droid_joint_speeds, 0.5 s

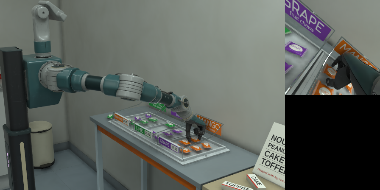R joints 91 60 -115 77 78 -31 28, 639 -379 18, 0 0 -100, 100 1 0, 27, tips 14 18 125, 15 76 126, 7 44 71, -10 41 61, -22 40 55. Torso joints 657. Base. Camera -481 -1747 713, 50 82 -26, 85 -52 -1

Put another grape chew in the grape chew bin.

[0.30, 0.11, 0.00, 0.22, 0.02, -0.29, 0.02, 0.72, 0.000, 0.000, -0.001, 0.000, -0.001, 0.001, -0.001, -0.001, 0.002, -0.002, 0.000, 0.005, -0.001, 0.000, 0.007, -0.002, 0.000, 0.000, 0.000]
